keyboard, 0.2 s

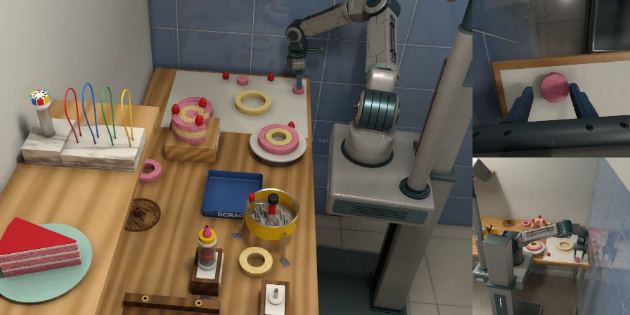R 290 1211 1841, 14 99 -1, -7 0 -100, 54. Base. Camera 2095, 2 66 75, 100 -3 0

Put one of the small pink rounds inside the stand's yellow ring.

> a1 f4 s2
